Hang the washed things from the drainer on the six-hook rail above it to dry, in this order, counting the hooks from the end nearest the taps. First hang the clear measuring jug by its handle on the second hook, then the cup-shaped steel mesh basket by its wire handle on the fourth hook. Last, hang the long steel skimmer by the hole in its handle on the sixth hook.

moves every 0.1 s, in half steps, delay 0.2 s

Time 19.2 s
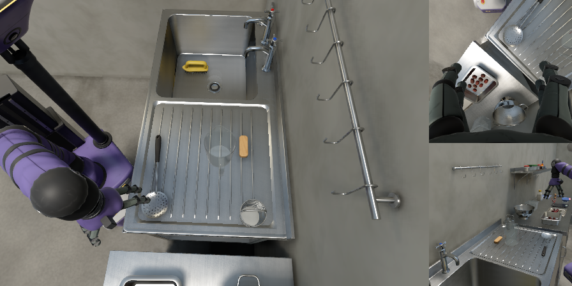C565 R441656273500600500573500568126t518426647i518574647m482574647r482426647e380636311

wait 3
Re493486504
Re489478509
Re487474510
R500502500e487474510
Re487470510
Re485464511
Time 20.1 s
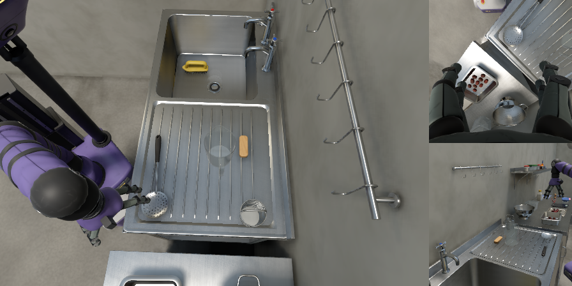C565 R441656273500600500573500568126t518426647i518574647m482574647r482426647e378632313

Re485460511
R498500501e485460511
Re487460510
Re489458509
Re491458508
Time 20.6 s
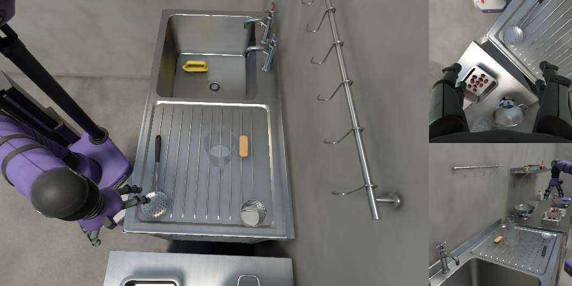C565 R441657273500600500573500568126t518426647i518574647m482574647r482426647e375622315

Re490458506
Re491458505
Re494458506
Re494458506
Re495458503
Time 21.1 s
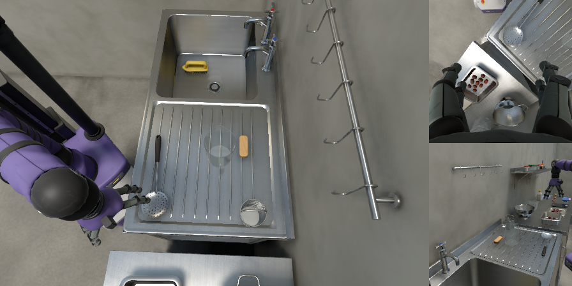C565 R441657273500600500573500568126t518426647i518574647m482574647r482426647e372610317

Re497458502
Re498458504
R500498500e498458501
Re498464501
Re498472501
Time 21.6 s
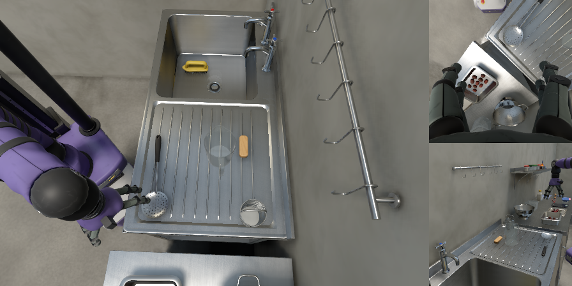C565 R441657273500600500573500568126t518426647i518574647m482574647r482426647e371599318

Re500478500
Re500482500
hold
R500496500e500492500
hold
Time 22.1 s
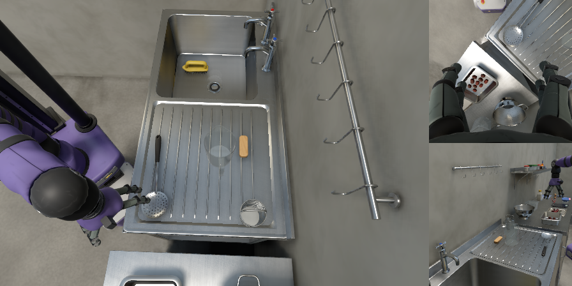C565 R441657273500600500573500568126t518426647i518574647m482574647r482426647e371591318

hold
hold
hold
R520518539494492490500
R542536577489482481500
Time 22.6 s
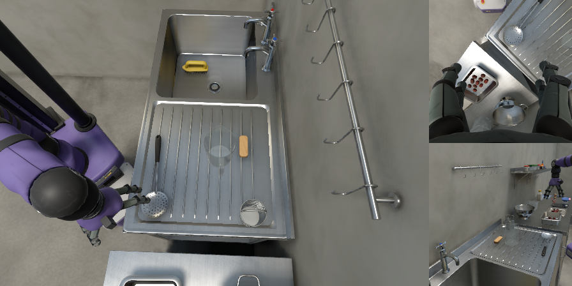C565 R441656273500600500573500568126t518426647i518574647m482574647r482426647e371590318

R549540592487480478500
R549540589489480477500
R547540586489480477500
R548540588489480477500
R548540588489480477500
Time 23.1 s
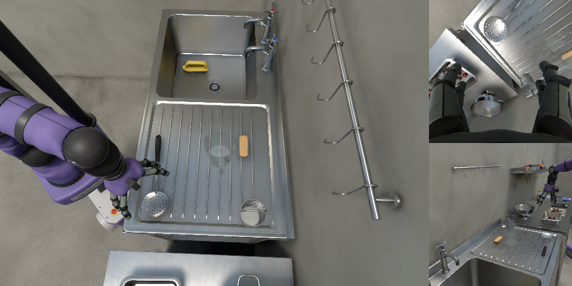C565 R453666294519598491561495579126t518426647i518574647m482574647r482426647e365589326

R548540588489480477500
R547540586487480478500
R548540583487480478500
R548540583489480477500
R545540582490480478500
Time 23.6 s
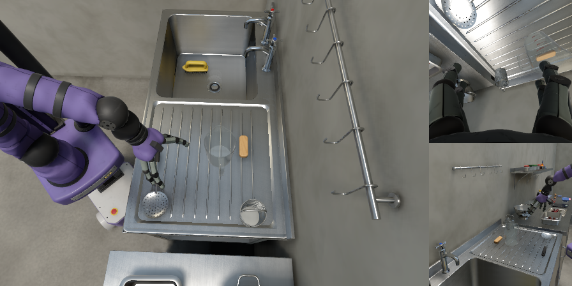C565 R468678318542590485543495590126t518426647i518574647m482574647r482426647e364589329

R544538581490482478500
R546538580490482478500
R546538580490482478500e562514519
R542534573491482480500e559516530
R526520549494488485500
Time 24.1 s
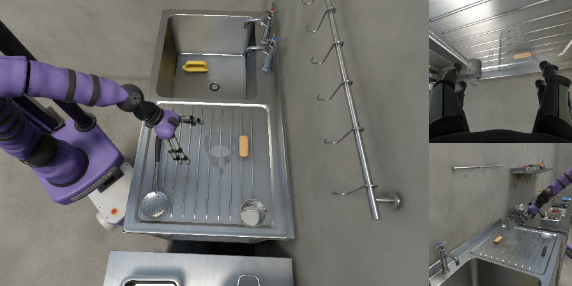C565 R481689340561578486525498597126t518426647i518574647m482574647r482426647e377591327

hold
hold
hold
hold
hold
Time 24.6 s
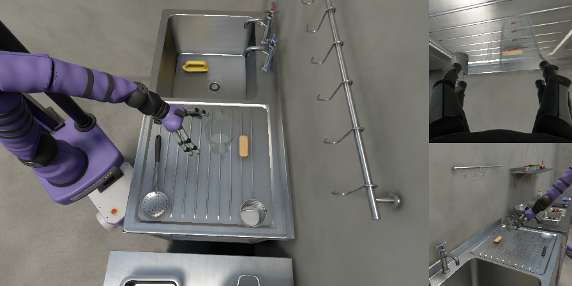C565 R486692349568572488518500598126t518426647i518574647m482574647r482426647e386593331

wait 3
R501508538500496500500
R502518575499494498500
R504532562496496489500
R505542529496498477500
R509552511496498470500
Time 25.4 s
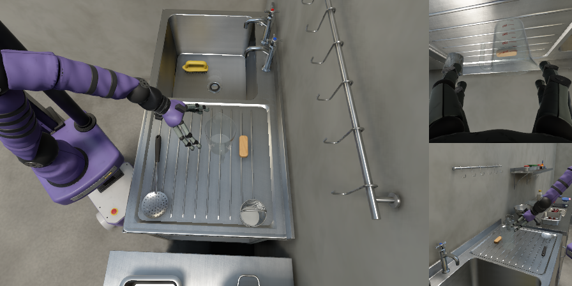C565 R486694357569572489516500599126t518426647i518574647m482574647r482426647e389594333

R510558506496498465500
R518558503497498467500
R530556499499500470500
R539552496498500476500
R545544495497500483500
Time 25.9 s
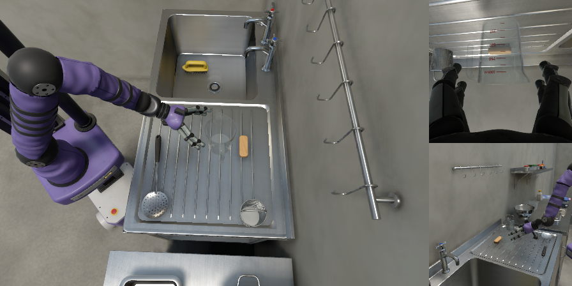C565 R490708361586550487514501599126t518426647i518574647m482574647r482426647e408604340

R546532492499500491500
R546522492
R534512494499500498500
R514504496
hold
